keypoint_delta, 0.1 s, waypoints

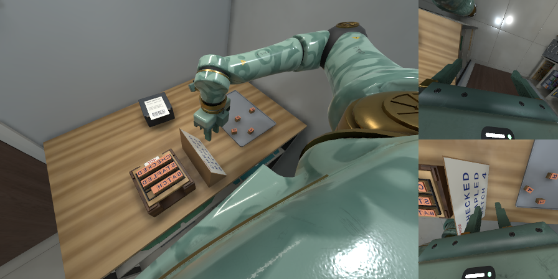R 9 427 314, 0 100 -1, 61 1 79, 31. L -520 212 -171, 0 100 0, -76 0 -65, 110. Base. Head -40 56. Camera 560, 0 83 56, 100 0 0

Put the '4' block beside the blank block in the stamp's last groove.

R560535569486500521515499484 L500500500499500500499501500 B500500500 E502500
